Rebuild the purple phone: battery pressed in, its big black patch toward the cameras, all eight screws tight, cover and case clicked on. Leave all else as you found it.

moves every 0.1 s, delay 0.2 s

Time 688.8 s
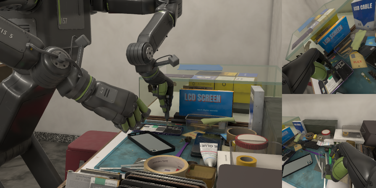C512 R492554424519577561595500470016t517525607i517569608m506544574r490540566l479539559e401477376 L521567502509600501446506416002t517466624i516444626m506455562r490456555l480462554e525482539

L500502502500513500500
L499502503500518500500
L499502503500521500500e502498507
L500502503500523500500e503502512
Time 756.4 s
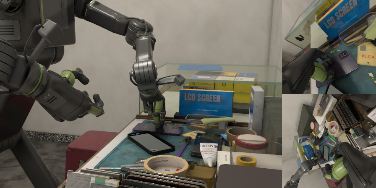C512 R474532410530500596555582483013t518527607i518567608m506544574r490540566l479539560e377501399 L514581503502600501474501403020t516469623i523434625m506433624r490460566l478461559e499507548

Lt498521502i502490502m501493503
hold
Lt499517502
Lt499520501i502484501m500488503
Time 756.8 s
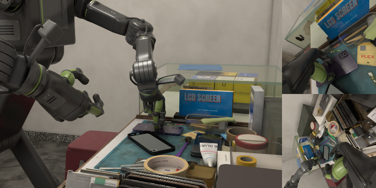C512 R474532410530500596555582483013t518527607i518567608m506544574r490540566l479539560e377501399 L514581503502600500474501403029t515476624i524434626m506432625r490460566l478461559e499507548

L499511503t500533498i502470499m500474501
L499506503t501545492i502455494m500458497
L500496504t502529494i501453491m500450494
L500485503t501503500i498477494m500457492
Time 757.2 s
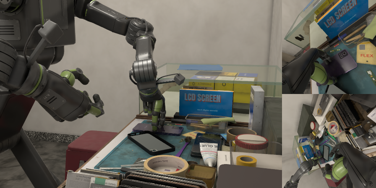C512 R474533410530500595555582483013t518527607i518567608m506544574r490540566l479539560e377501399 L513581502501600500473500404082t514509623i526407626m506416625r490460566l478461559e499507548

L499476497499503500500t500491504i498504503m500494499
L497477490500507500500t500490503i499514506m500515504
L496483481500513500500t500495502i499512505m500519506
L495491474500517500500i500506502e492501483
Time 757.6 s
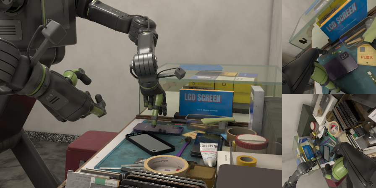C512 R475532411530500596555582483013t518527607i518567608m506544574r490540566l479539560e377501399 L514575502500600500471500404096t515512623i524389622m506382621r490460566l478461559e501504549

L496494470500519500500e489505481
L496496470500520500500e489503480
L496495470499520500500e489502480
L495495470499520500500e488504482
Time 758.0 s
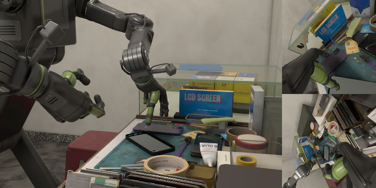C512 R474533410530500596555582483013t518527607i518567608m506544574r490540566l479539560e376501399 L512571490500600500448500415096t515509624i524398625m506397625r490460566l478461559e499503542

L495496470500520499500e487504483
L495496470500521499500e489500483
L496496471499520500500e490499485
L497495474499517500500e490501487
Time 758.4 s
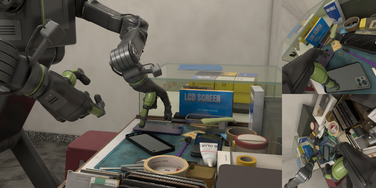C512 R474533410530500596555582483013t518527607i518567608m506544574r490540566l479539560e376501399 L510569475500600501422500438096t515509624i524398625m506397625r490460566l478461559e493504533

L497496481499513500500e492501490
L497498488500509500500
L498499495
L499499499499501499500
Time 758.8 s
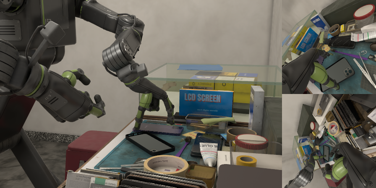C512 R474532410530500596555582483013t518527607i518567608m506544574r490540566l479539560e377500399 L509568465500600500411500455096t515509624i524398625m506397625r490460566l478461559e490503529

hold
hold
L499499502500500500500
hold
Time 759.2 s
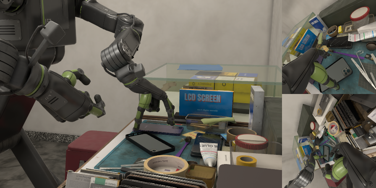C512 R474532410530500596555582483013t518527607i518567608m506544574r490540566l479539560e377500399 L508568465500600500410500456096t515509624i524398625m506397625r490460566l478461559e490503529

L499499502
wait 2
L500504502500499500500
L501511502500498500500
L502520502500497500500
L503525502500496500500
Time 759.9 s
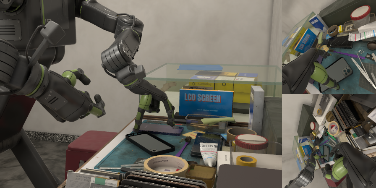C512 R474532410530500596555582483013t518527607i518567608m506544574r490540566l479539560e377501399 L509571465500600500411500455096t515509624i524398625m506397625r490460566l478461559e489505529

L502524502499497500500
L501519501499498500500e488513495
L500513502e489513496
L499509502e491511497
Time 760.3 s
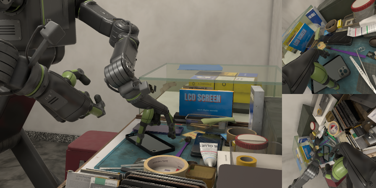C512 R474533410530500596555582483013t518527607i518567608m506544574r490540566l479539560e377501399 L510580465500600500413500451096t515509624i524398625m506397625r490460566l478461559e485508527

L499505501
L499504501
Lm500501500
hold
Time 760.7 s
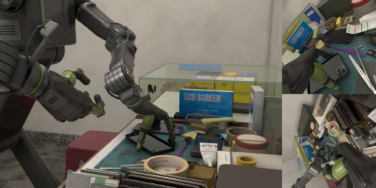C512 R474532410530500596555582483013t518527607i518567608m506544574r490540566l479539560e376501399 L510583465501600500413500450096t515509624i524398625m506397625r490460566l478461559e482512526

hold
L499501502t500494500i500506500m501507501
L499499502
Lt500494500i500505500
Lt500494500i500505500m500506501
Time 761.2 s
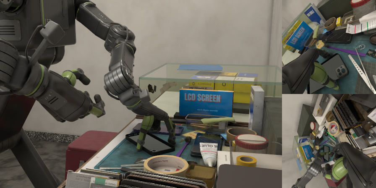C512 R474532410530500596555582483013t518527607i518567608m506544574r490540566l479539560e377501399 L510583465501600500413501450095t515508624i524400625m506397624r490460566l478461559e482512526

Lt500493500i500505500m500506500
Lt500493500i500505500
Lt500498500i499500500m500506500
Lm500506501
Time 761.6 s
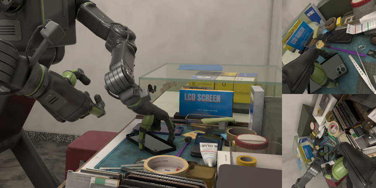C512 R474533410530500596555582483013t518527607i518567608m506544574r490540566l479539560e377501399 L510583465501600500413501450080t515500624i524407625m507402625r490460566l478461559e482512527

Lm500506501
Lm500506501
Li501501500
Lm500505500
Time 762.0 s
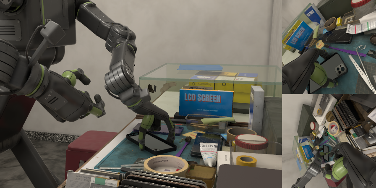C512 R474532410530500596555582483013t518527607i518567608m506544574r490540566l479539560e377501399 L510583466501600500413501450079t515500624i523406625m507405625r490460566l478461559e482512527

Lm500505500
Lt500494501i500503501m500502501
Lt500485501i499507501m500505501r500500498l501500499
Rt500497504i499504506m500500504 Lt501477500i499511501m499510500r500500497l501500497
Rt500487513i500516515m499504522 L499500501t501475499i499513500m499513499r500500497
Rt500474517i503529516m498523542 Lt501477499r500500497l501500497
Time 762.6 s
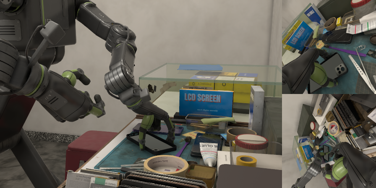C512 R474532410530500596555582483013t518527607i518567608m506544574r490540566l479539560e377501399 L510583465501600500413501450077t515498624i524406625m507406625r490460566l479461559e482512527

Rt499467511i506531508m498554543 Lr500500497
Rt499475503i505518502m499553526 Lr500500497l500500498
Rt498487499i504508499m502538507 Lt502476499r500500497l500500498
Rt498495499i502503499m502516500
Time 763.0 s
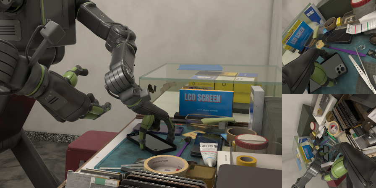C512 R474532410530500596555582483080t517496624i521601625m504580623r490540566l479539560e377501399 L510583465500600500413500450075t514497624i524407625m506407625r491460561l479461555e482512527

Lr500499497l500499498
hold
R500498502t500501500i500503499m501500500 L499499501
R501498505 L499495501r499499499l500499499
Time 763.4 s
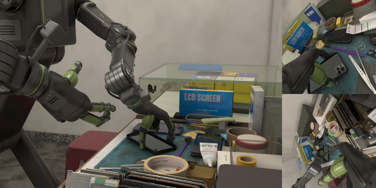C512 R474532410530500596555582483096t515488623i523602626m506606625r490540566l479539560e377501399 L510583465500600500413500450075t515497625i524407625m506407625r491460559l479460553e482512527

R504498510 L499489501
R508497517 L500479502
R511496523 L500472503499500500500m500511500r500499499l500499499
R512496527 L502467506495499502500
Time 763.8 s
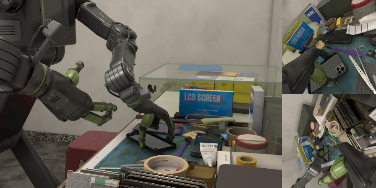C512 R476532413530500596555582483096t515489623i523603625m507606625r490540566l479539560e377501399 L510580465500600500413500450075t515497625i523407625m506407625r490459557l478459552e485510528

R514495528 L503465509489499505500
R514495528 L507464515482499507500
R514495528 L509465520475498509500e535490558
R514496528 L510466523472498511500
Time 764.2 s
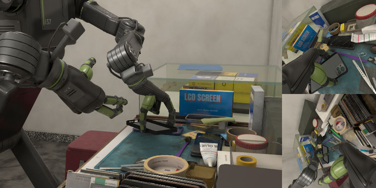C512 R481531422529500596555582483096t515489623i523603625m507606625r490540566l479539560e379502399 L511568467497600492414493450075t515497625i523407625m506407625r490458556l478458551e492507534

R514496528 L510465523470498512500
R513496527 L509466523470498512500
R513495526500501500500 L509467522470498512500
R514495526 L509468521470498512500
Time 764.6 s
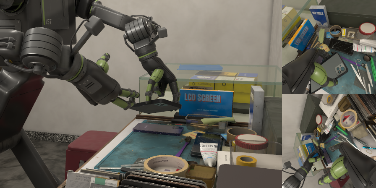C512 R488530434529500596555582483096t515489623i523603625m507606625r490540566l479539560e383505400 L514553474483587454418461457075t515497625i523407625m506407625r490458556l478458551e505505562

R514496527 L509468521470498512500e486517556
R514496528 L509468521471498511500e481519551
R514496527 L509469521471498511500
R513496527 L508470520471498511500
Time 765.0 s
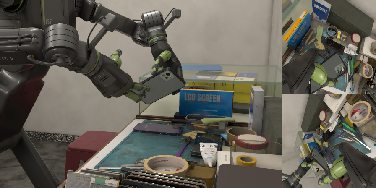C512 R494528445530500595555582483096t515489623i523603625m507606625r490540566l479539560e389509400 L518538482472554421429432479075t515497625i523407625m506407625r490458556l478458551e503510589

R513496527 L507473518473498510500
R514495528 L505479514480498507500
R514496527 L503486509487499504500
R513496526 L501493504493500502500
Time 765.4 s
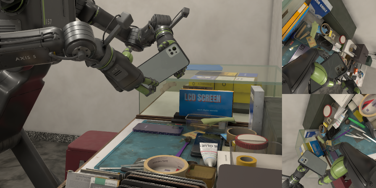C512 R500527457530500595554582483096t515489623i523603625m507606625r490540566l479539560e396514402 L522524489470513406442419508075t515497625i523407625m506407625r490458556l478458551e494515606

R512496524 L500498501498500501500
R509497518
R505498512
R502498506
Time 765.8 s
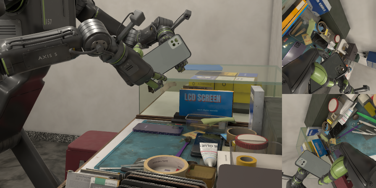C512 R507526469530500595555582483096t515489623i523603625m507606625r490540566l479539560e407519405 L523520491470500404445418517075t515497625i523407625m506407625r490458556l478458551e491516609

hold
Lt500477499i499513501r500499500
hold
hold
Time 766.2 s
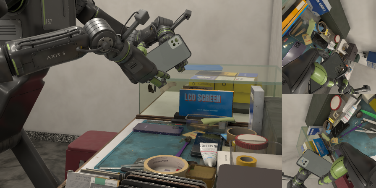C512 R508525471530500595554582483096t515489623i523603625m507606625r490540566l479539560e408520406 L523520491470500405445418517075t515497625i523407625m506407625r490458556l478458551e491516609

hold
L499499500
R499500500 L499499499
hold
R499499500
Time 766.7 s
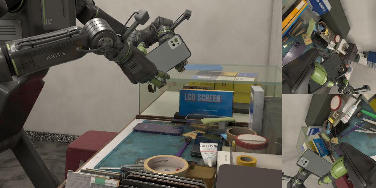C512 R508525471530500595554582483096t515489623i523603625m507606625r490540566l479539560e408520406 L523520491470500405445418517075t514497624i523407625m506407625r490457556l478458551e492517609

hold
Lt502477499
R500499503
R502499508499500500500
R505499517498500501500
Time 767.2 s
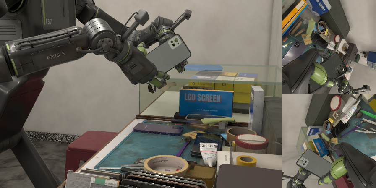C512 R508526470530500595554582483096t515489623i523603625m507606625r490540566l479539560e408520406 L523520491470500405445418517075t514497624i523407625m506407625r490457556l478458551e492517609

R508499527498500502500
R509499532498500502500
R509498531498500501500
R507499526
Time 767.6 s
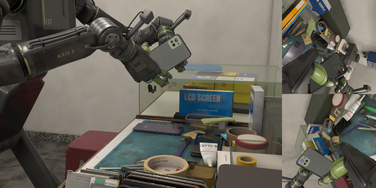C512 R511526479530503595553583481096t515489623i523603625m507606625r490540566l479539560e413521408 L523520491470500405445418517075t514497624i523407625m506407625r490457556l478458551e492517609

R505499520
R503499513
R501499508
R500500505
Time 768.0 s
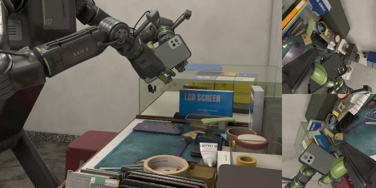C512 R514526489530504595552583480096t515489623i523603625m507606625r490540566l479539560e421525413 L523520491470500405445418517075t514497624i523407625m506407625r490457556l478458551e492517609

hold
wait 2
Rt500510501i500496500m499495500
Ri500496500
Rt500508501m500495500
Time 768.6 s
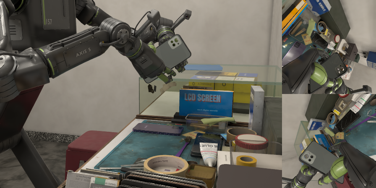C512 R515526491530504595552583479096t515489623i523603625m507606625r490540566l479539560e423526414 L523520491470500405445418517075t514497624i523407625m506407625r490457556l478458551e492517609

Rt500506500m500495500
Rt500506500i501508498m500495500
Rt500501500m500495500
Rm500495500
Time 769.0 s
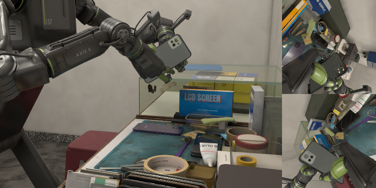C512 R515526490530504595552583479082t515500624i523596627m506598625r490540566l479539560e423526414 L523520491470500405445418517075t514497624i523407625m506407625r490457556l478458551e492517609

Rm500495500
Rm500495500 Lt503477499
Rt500505500i500499500m500499500
Rt500514501i500495502m500496500r500500498l500500498
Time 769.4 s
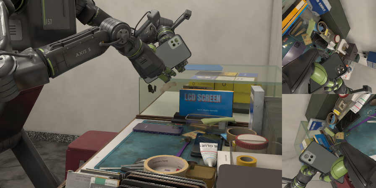C512 R515526490530505595552583479084t515499624i524604625m506593625r490540566l479539560e423526414 L523520491470500405445418517075t514497624i523407625m506407625r490457556l478458551e492517609

Rt500523500i499491502m500492499r500500497
Rt500524499i499491502m500489499l501500497
Rt501523499i499492502m500486499r500500497
Rm500485499r500500497l501501498
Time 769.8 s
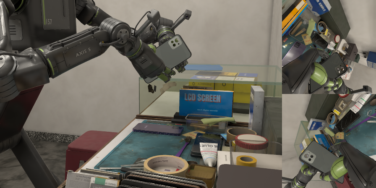C512 R515526491530504595552583480077t515503625i523597627m506594625r490540564l479539558e423525414 L523520491470500404445418517075t515497625i523407625m506407625r490457556l478458551e492517609

Rl500500498
Ri500494501r500500497l500500498
Ri500495501l500500498
Rr500501497l500501498
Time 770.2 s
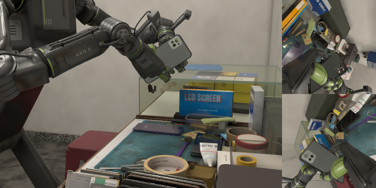C512 R515526490530504595552583479076t515503625i523596627m506593625r490540561l479540555e423525414 L523520491470500404445418517075t515497625i523407625m506407625r490457556l478458551e492517609

hold
Rr500501498l500501498
hold
hold
Rr500501499l500501499
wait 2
Rt500523499r500502499 Lt500489500i499507501m500506500
Lt501500500i500501500m500501500
Lt500502500i500498500m500498500
Lt500504500i500496500m500496500
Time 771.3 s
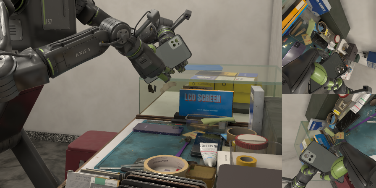C512 R515526490530504595552583479076t515503625i523596627m506593625r490543556l478542551e423525414 L523520491470500404445418517078t515498624i523405625m506405625r490457556l478458551e492517609

Lt500512499i500491499m500490500r500501502l500501501
Lt500513499i500490499m500488500r500502504l501503503
Lt500509499i500494500m500493500r500501503l500501504
Li500499500m500499499r500501506l500501503
Lm500502500l500501505
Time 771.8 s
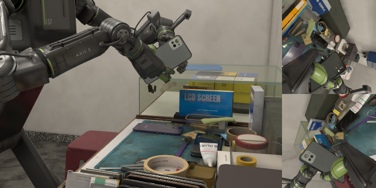C512 R515526490530505595552583479076t515504625i523596627m506593625r490543555l478542551e423526414 L523520491470500405445418517096t515511623i524394624m506394626r490459559l478460553e492517609

Lm500501500r500501505
Lr500500502l501500504
Lr500500502
hold
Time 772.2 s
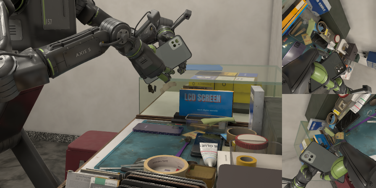C512 R515526490530505595552583479076t515504625i523596627m506593625r490543555l478542551e423526414 L523520491470500405445418517096t515512623i523397625m506395625r490460564l478461558e492517609

hold
L499499502
L500499506
L502499512
L505499519
